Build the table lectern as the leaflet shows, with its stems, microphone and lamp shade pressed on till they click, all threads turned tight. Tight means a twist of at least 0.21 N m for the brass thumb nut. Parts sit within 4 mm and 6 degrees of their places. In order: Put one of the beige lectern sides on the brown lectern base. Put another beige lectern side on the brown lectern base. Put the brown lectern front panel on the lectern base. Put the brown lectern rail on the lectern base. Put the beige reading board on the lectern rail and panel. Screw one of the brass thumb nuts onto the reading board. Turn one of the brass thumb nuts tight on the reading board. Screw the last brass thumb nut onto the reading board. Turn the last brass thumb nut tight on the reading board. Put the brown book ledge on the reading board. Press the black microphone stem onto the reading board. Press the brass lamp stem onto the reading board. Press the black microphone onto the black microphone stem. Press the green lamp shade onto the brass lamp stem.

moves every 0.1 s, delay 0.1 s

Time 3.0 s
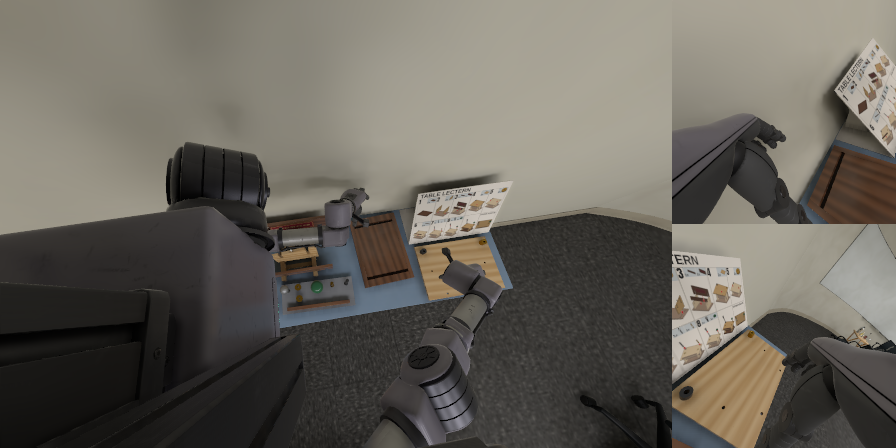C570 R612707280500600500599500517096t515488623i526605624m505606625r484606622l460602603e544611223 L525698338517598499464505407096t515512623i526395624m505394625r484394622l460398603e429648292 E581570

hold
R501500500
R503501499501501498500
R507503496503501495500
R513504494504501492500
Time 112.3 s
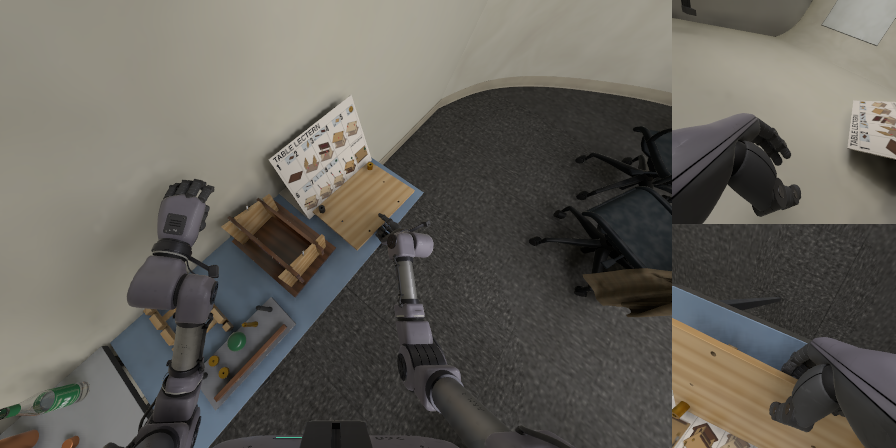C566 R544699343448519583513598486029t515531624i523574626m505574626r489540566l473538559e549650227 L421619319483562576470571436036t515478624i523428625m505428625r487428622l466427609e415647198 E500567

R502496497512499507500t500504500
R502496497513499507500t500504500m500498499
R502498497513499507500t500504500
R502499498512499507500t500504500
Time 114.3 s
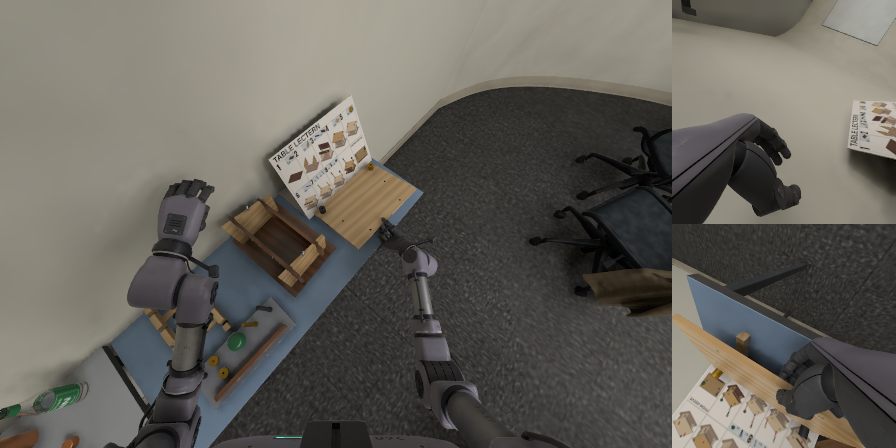C566 R546696340447486583497599515008t515548621i523571625m505572624r488541558l473538554e559652218 L421619319483562576470571436036t515478624i523428625m505428625r487428622l466427609e415647198 E500567

R505498497493499496500
Rt508533477i498475492r500501499l500501499
hold
hold
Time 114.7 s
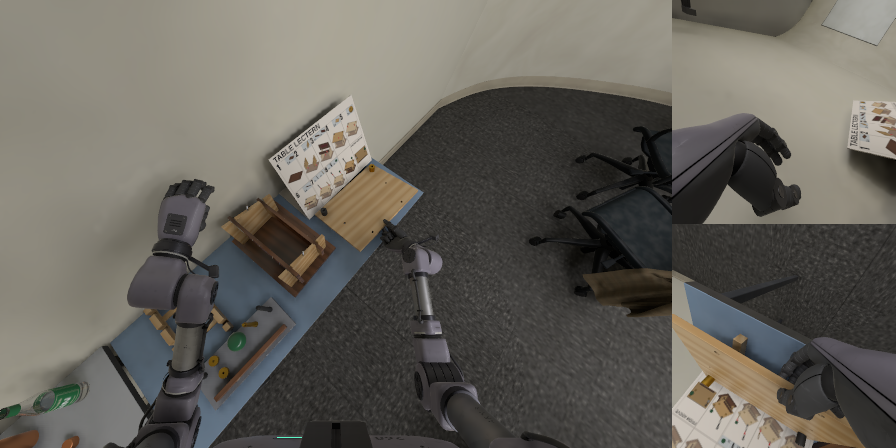C566 R547696338445495583501600507007t515549621i523571625m505571624r488542557l472539552e558652218 L421619319483562576470570436036t515478624i523428625m505428625r487428622l466427609e415647198 E500567

R500499502493498496500t504518491i499487497m500489497
R500499503486495492500t499500500i500499500m500499500r500499500
R500501505485493492500t500499500i500500499m500500499
R501504504487492493500t500498500i500500499m500500499
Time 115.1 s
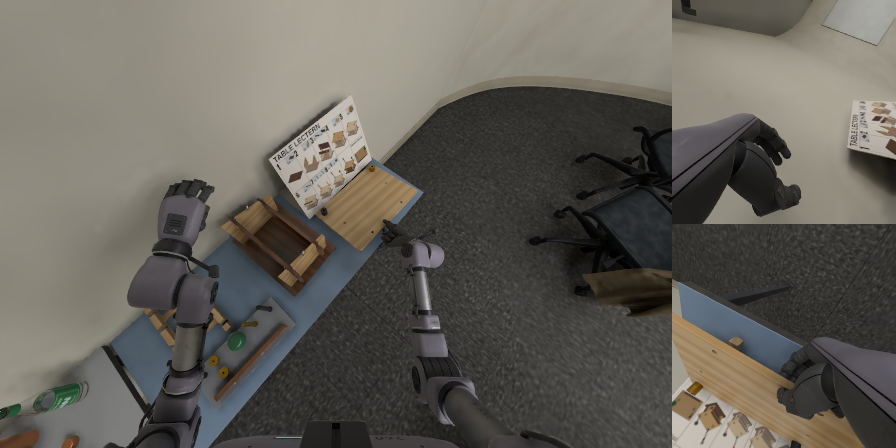C566 R547697339440512579509599492010t515549621i523573625m505573625r488541556l472539552e557651223 L421619319483562576470571436036t515478624i523428625m505428625r487428622l466427609e415647198 E500567

R502507503488491493500t500498500i500500499m500500499
R501507503489491493500t500498500i500500501
R500508503490491492500t500494501i500503501m500503500r500500501l500499501
R499508503491490493500t500483503i501507501m500507500r500499505l500499504
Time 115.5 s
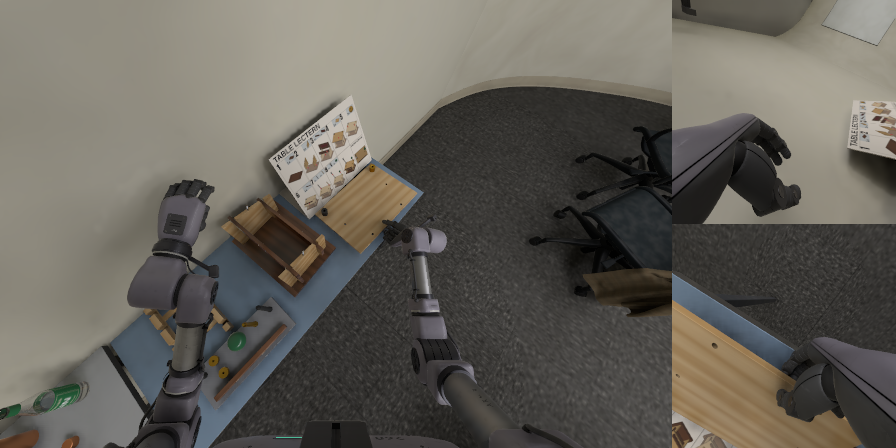C566 R547701340433531567522595478016t515546621i523577626m505577625r488541557l472539552e557649233 L421619319483562576470571436036t515478624i523428625m505428625r487428622l466427609e415647198 E500567

R499509503492490496500t500477503i501508500m500509500l500498505
R501509504490491498500t500479502i501506499r500499506l500499505
R502508504486494500500t500486501i500502499m500504500r500500505l500500504
R501507504483497501500i500498499m500507500r500500504l500500503
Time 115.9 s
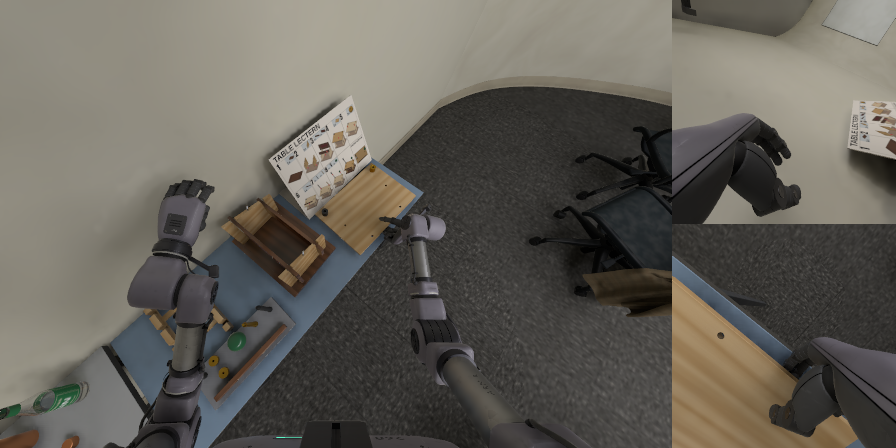C566 R547704341427541555528591470043t515525624i524585625m505579625r489540562l473537557e557646240 L421619319483562576470571436036t515478624i523428625m505428625r487428622l466427609e415647198 E500567

R501505502488499500500i500496500
Rm500510501r500500501
R500504496t500499500i500498501m500510501
Ri500498500m500511501
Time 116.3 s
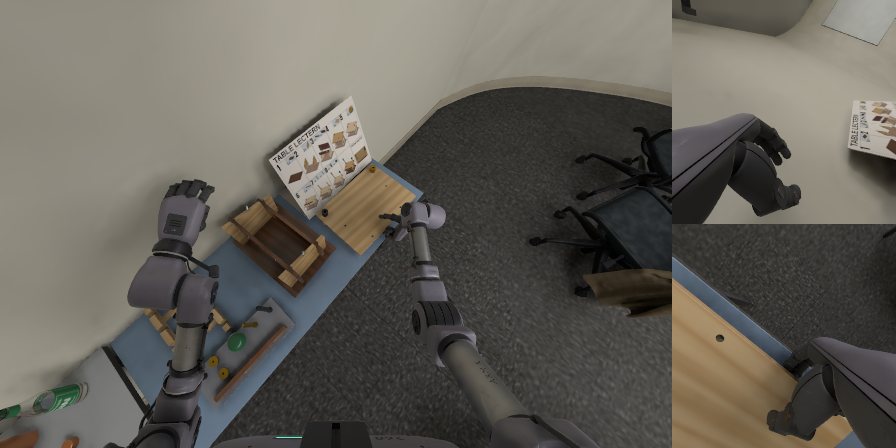C566 R547705342426548548529586458045t515520624i524581625m505579625r489540566l473538559e558641250 L421619319483562576470571436036t515478624i523428625m505428625r487428622l466427609e415647198 E500567

Ri500497500m500511501
Ri500497500m500512501
Ri500497500
Ri500497500m500513500
Ri500497500m500513500
Ri500497500
R499505497m500513500
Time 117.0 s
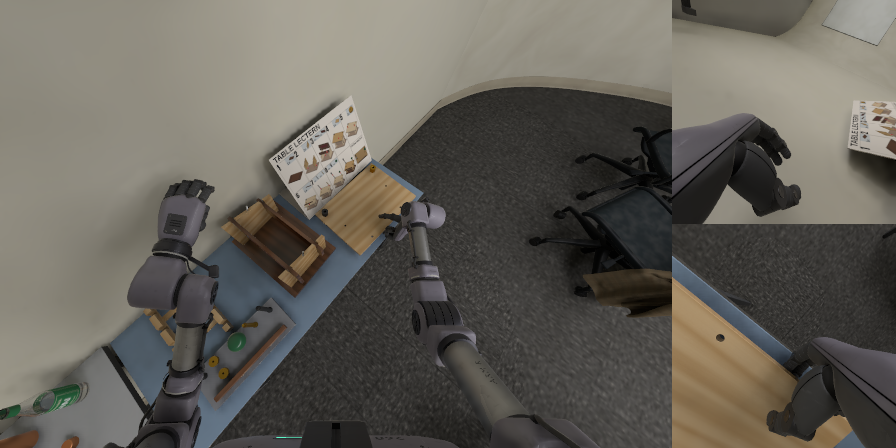C566 R547705342426548547529586458044t515520624i523576625m505581625r489540566l473538559e558641250 L421619319483562576470571436036t515478624i523428625m505428625r487428622l466427609e415647198 E500567

R497504498502500499500m500514500
R494503499503499499500
R492504502504500501500
R492505503i500498500m500514500
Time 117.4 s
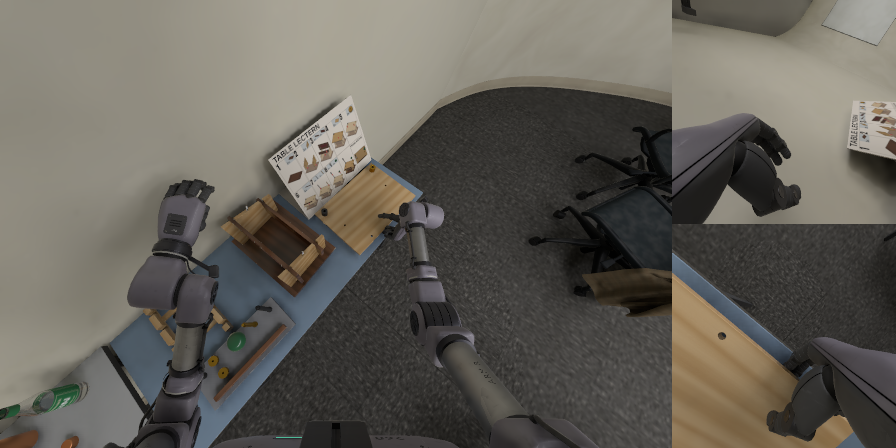C566 R546705342426548548531586460045t515520624i523576625m505583625r489540566l473538559e557641250 L421619319483562576470571436036t515478624i523428625m505428625r487428622l466427609e415647198 E500567

R493505502i500497500
hold
Ri500496500m500513501
Ri500495500
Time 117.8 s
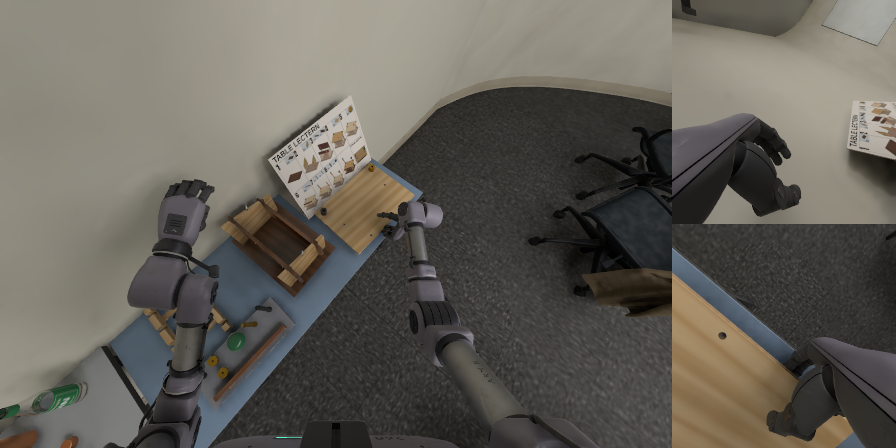C566 R546704343427548548530586460045t515520624i523576626m505583625r489540566l473538559e556641251 L421619319483562576470571436036t515478624i523428625m505428625r487428622l466427609e415647198 E500567

hold
Ri500495499
Ri500495499
hold
R498504497502500503500
R502502493501500503500
R505503490499500501500
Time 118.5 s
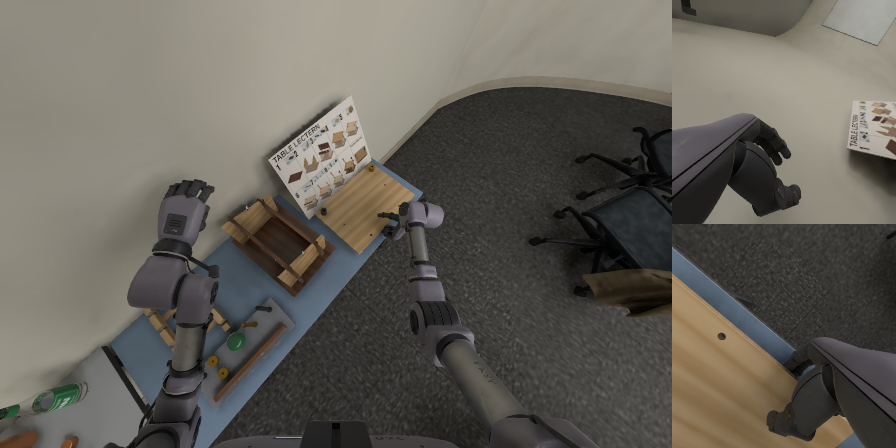C566 R546704343426547548529587460045t515520624i523574625m505585626r489540566l473538559e557641250 L421619320483562576470571436036t515478624i523428625m505428625r487428622l466427609e415647198 E500567

R508504489497500500500m500510500
R510505489497500499500i500496500m500509500
R510506489498500498500
R507505490499500498500m500508500
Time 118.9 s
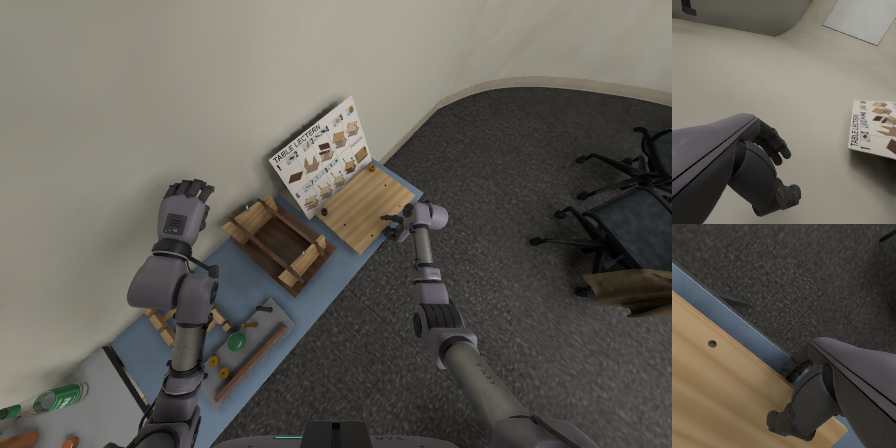C566 R549704340426549546530585457045t515520624i523574626m505585626r489540566l473538559e559642249 L421619319483562576470571436036t515478624i523428625m505428625r487428622l466427609e415647198 E500567

R504504493499500499500
hold
Ri500502500m500507500
R500503498i500503500m500506499
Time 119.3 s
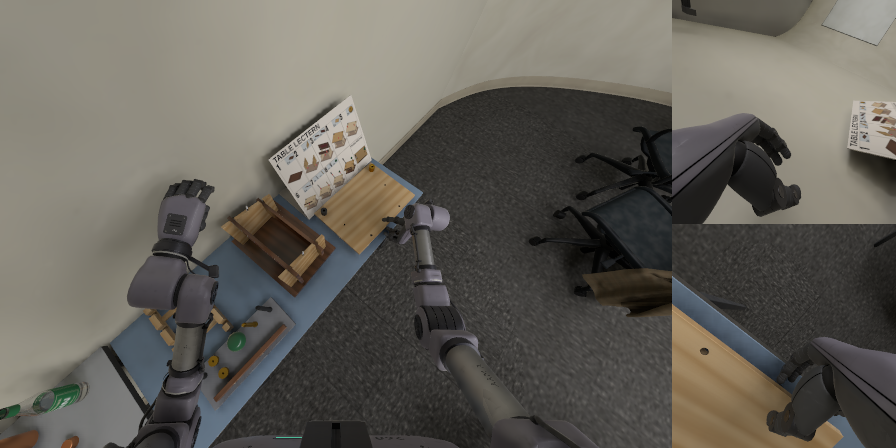C566 R550705338427551545531584456044t515520624i523571625m505586626r489540566l473538559e559642248 L421619319483562576470571436036t515478624i523428625m505428625r487428622l466427609e415647198 E500567

R502499497i500503500
R503493495500500499500m500505499
R504492495i500501500m500502500
R503495497m500493500
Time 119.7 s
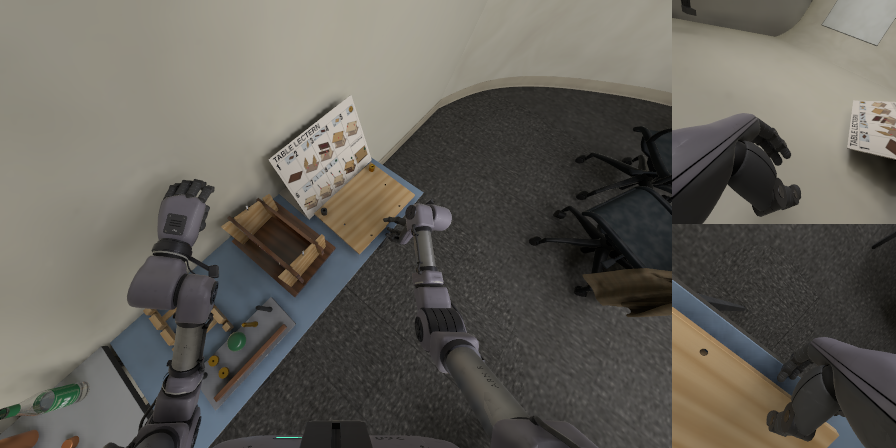C566 R551703337427552545532584456048t515520624i523574625m505591625r489540566l473538559e560643246 L421619319483562576470570436036t515478624i523428625m505428625r487428622l466427609e415647198 E500567

R502497498m500491500
Rm500491500
Rm500494500
R500501500m500496500
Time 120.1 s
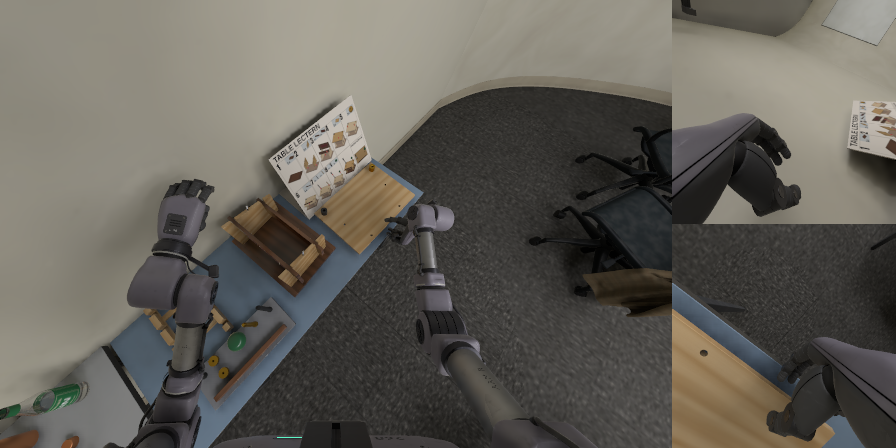C566 R552702336427551545532584456044t515520624i523574625m505582625r489540566l473538559e560644245 L421619319483562576470571436036t515478624i523428625m505428625r487428622l466427609e415647198 E500567

Rm500497500
Rm500497500
Rm500497500
R500502500500500501500m500497500
R500504500m500497500
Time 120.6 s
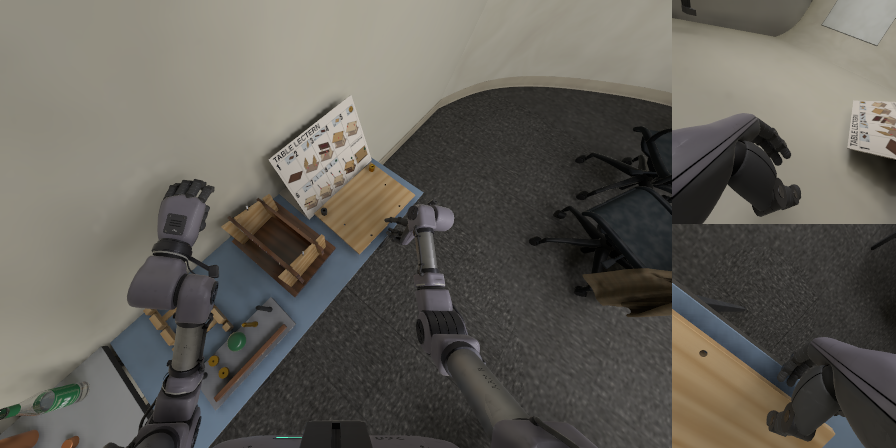C566 R552702336427551545532584456041t515520624i523574625m505576625r489540566l473538559e561644245 L421619319483562576470571436036t515478624i523428625m505428625r487428622l466427609e415647198 E500567

R500505501
R499505501
R498506501
R498506501
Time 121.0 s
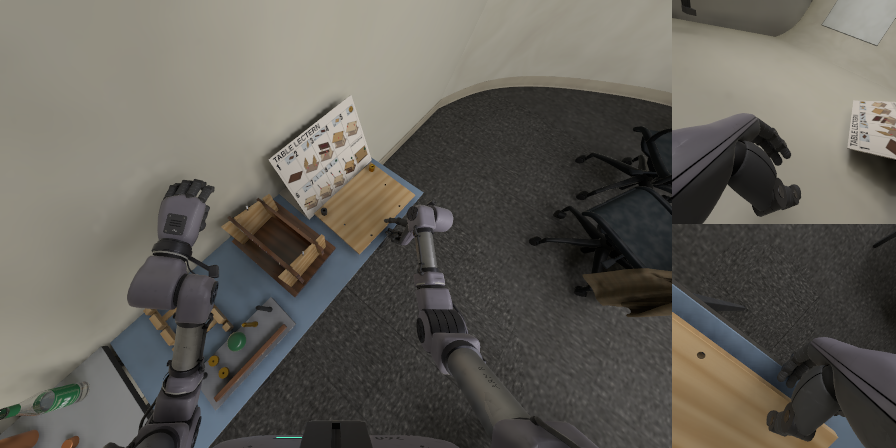C566 R552705337427551545531584456040t515520624i523574625m505574625r489540566l473538559e561643246 L421619319483562576470571436036t515478624i523428625m505428625r487428622l466427609e415647198 E500567

hold
hold
hold
R498502501
R496503503501500500500
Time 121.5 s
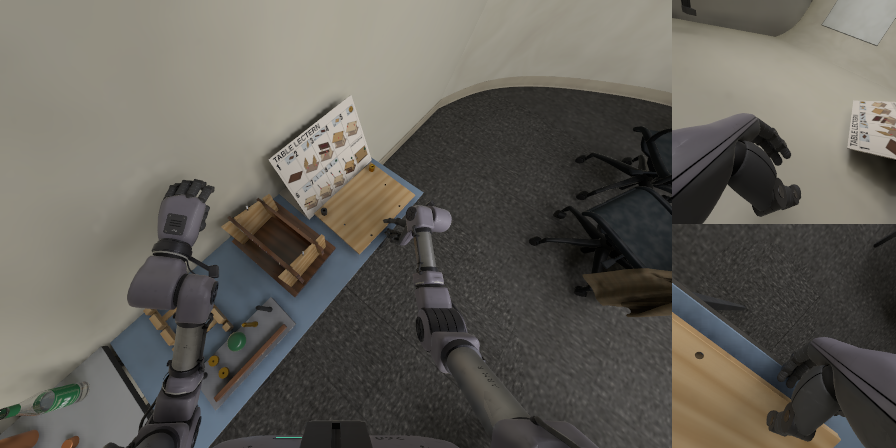C566 R551705337427551545531584456040t515520624i523574625m505574625r489540566l473538559e560643247 L421619319483562576470571436036t515478624i523428625m505428625r487428622l466427609e415647198 E500567

R494502506
R492501508501500501500
R490500510501500502500
R490500509
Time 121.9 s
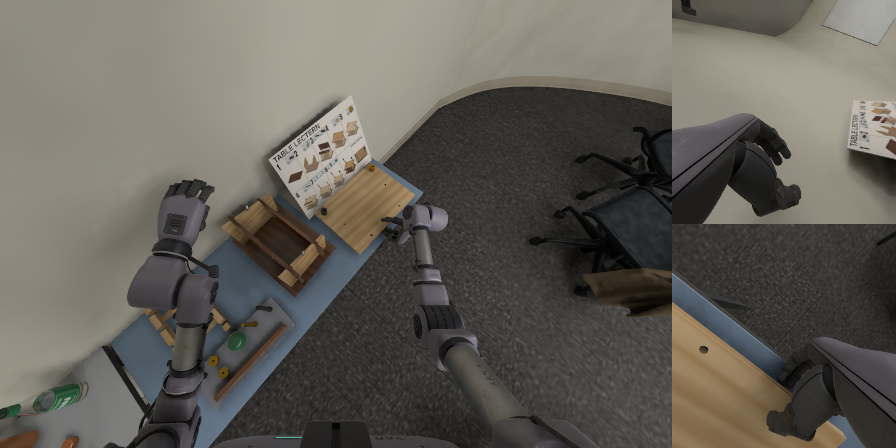C566 R549706339426550546531585457040t515520624i523574625m505574625r489540566l473538559e559642249 L421619319483562576470571436036t515478624i523428625m505428625r487428622l466427609e415647198 E500567

R491500508501501501500
R492500507502501502500
R494500506502500502500m500501500
R496500505502500502500
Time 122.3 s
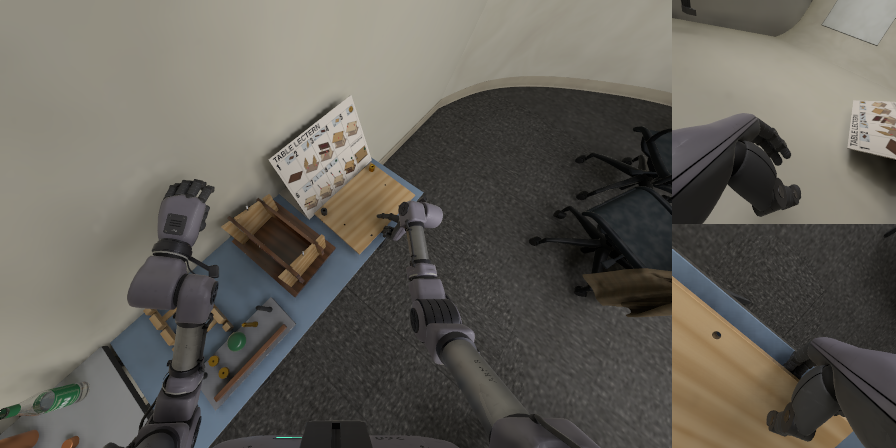C566 R544706343425546547528587459040t515520624i523574625m505573625r489540566l473538559e557640252 L421619319483562576470571436036t515478624i523428625m505428625r487428622l466427609e415647198 E500567

R497500503m500502501
hold
hold
R499499498507502499500t500501500i500498500m500499500
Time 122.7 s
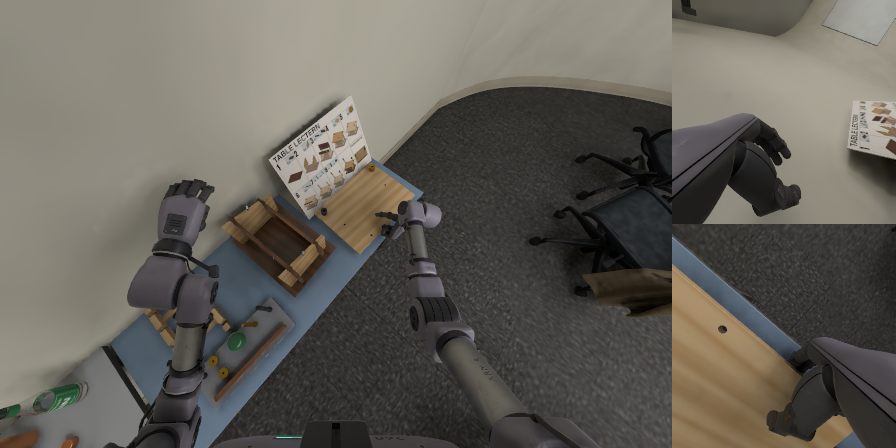C566 R544706344425545548527588460040t515520624i523574625m505574625r489540566l473538559e557640253 L421619319483562576470571436036t515478624i523428625m505428625r487428622l466427609e415647198 E500567

R499497496514503497500t500505500i500495500m500495500
R499494493515505498500i500499500
R500490496512506500500m500499499
R501489498510507503500t500504500i500502500m500501499
